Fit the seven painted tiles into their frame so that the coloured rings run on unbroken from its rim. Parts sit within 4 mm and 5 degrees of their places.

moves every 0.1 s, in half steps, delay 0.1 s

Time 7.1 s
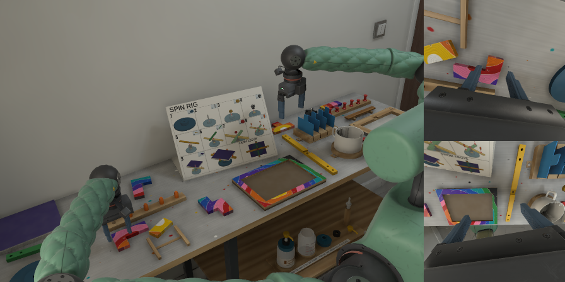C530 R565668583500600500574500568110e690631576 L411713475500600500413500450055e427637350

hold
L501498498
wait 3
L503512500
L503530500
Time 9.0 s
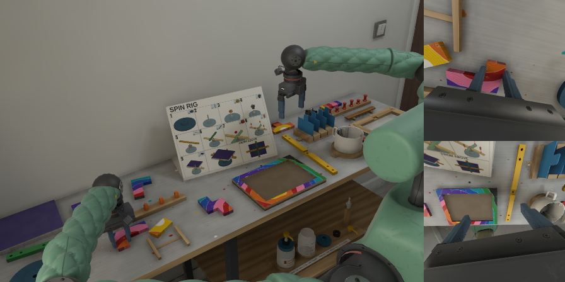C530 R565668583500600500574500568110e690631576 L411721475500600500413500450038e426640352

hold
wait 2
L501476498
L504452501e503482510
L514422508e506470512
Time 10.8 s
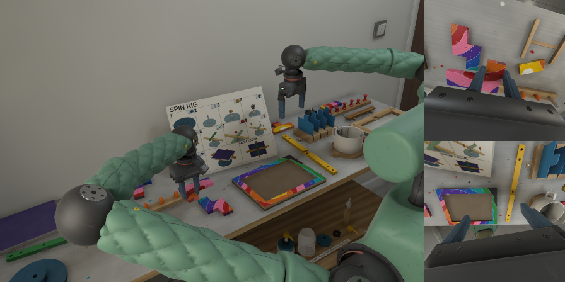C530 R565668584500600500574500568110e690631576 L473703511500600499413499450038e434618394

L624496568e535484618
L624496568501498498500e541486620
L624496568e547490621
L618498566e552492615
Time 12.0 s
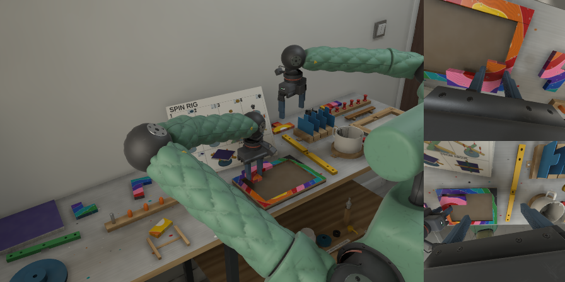C530 R565668583500600500574500568110e690631576 L524713541500600499414500449038e455616442

L500506497502500501500
hold
hold
hold
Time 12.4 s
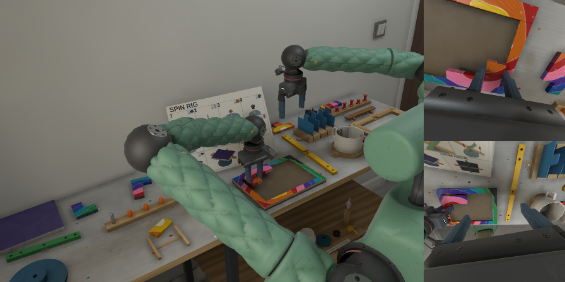C530 R565668583500600500574500568110e690631576 L524714541500600500414500449038e455616443

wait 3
L498496496
hold
hold
L500498497
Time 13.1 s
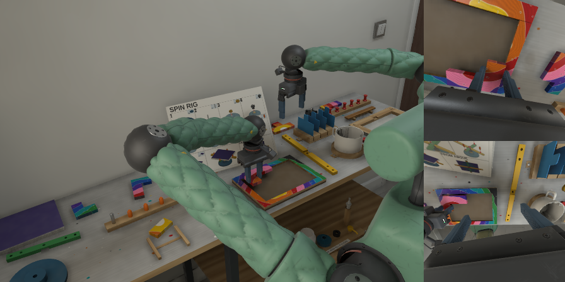C530 R565668583500600500574500568110e690631576 L524714540500600500414500449038e455616442

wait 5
L501500496
L500504493
L499512494e502510511
L500516497
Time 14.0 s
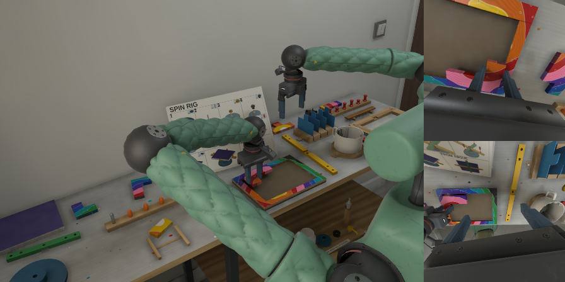C530 R565668583500600500574500568110e690631576 L524715540500600500414500449038e455617443

L498518499
L496516499
L494508501
hold
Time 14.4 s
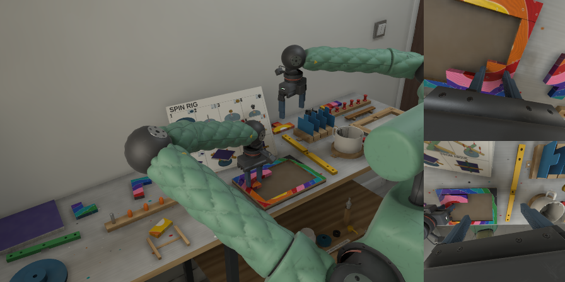C530 R565668584500600500574500568110e690631576 L523719540500600500414500449038e455618444

L500496497
hold
L500496497500500500510
L500496497500500500507
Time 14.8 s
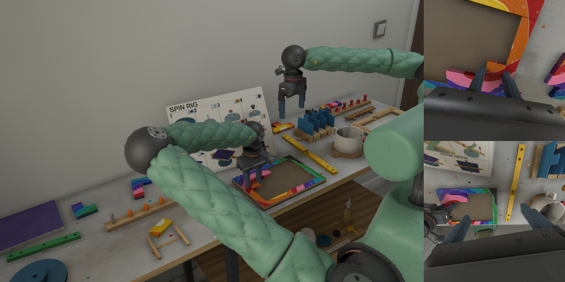C530 R565668583500600500574500568110e690631576 L523719540500600500414500449038e455618444

hold
hold
L501494498
L501476498
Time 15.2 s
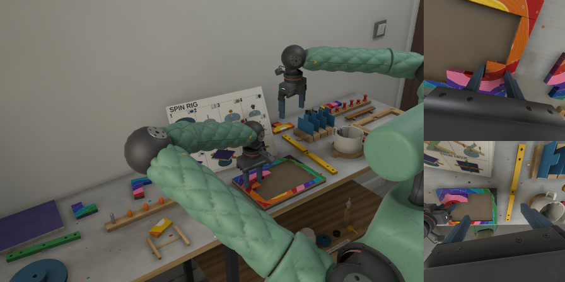C530 R565668583500600500574500568110e690631576 L523719540500600500414500449045e455618444

L496454495500500500510
L481434486
L460430470500506500500
L428448452501516498500
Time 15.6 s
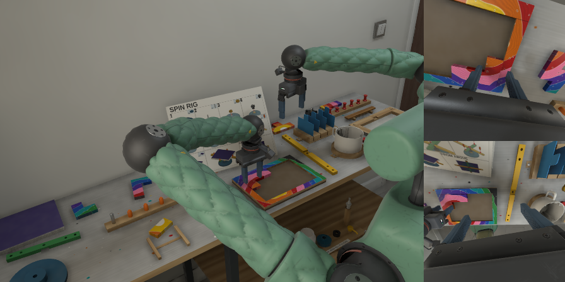C530 R565668584500600500574500568110e690631576 L521709539500600500414500449055e453614437

L403476436500526500500e444516414
L389496428500536500500e440528409
L387498427500542500500e442534406
L386498426500544500500e445542403
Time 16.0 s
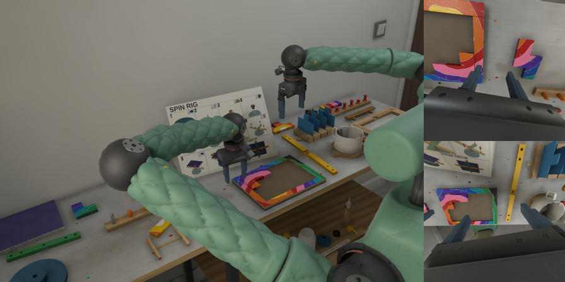C530 R565668583500600500574500568110e690631576 L501705526500600500405500468055e441617416

L384498425500544500500e450542399
L384498425500544500500e457542399
L382498424499546502500e462542400
L384498425499546502500e469540403
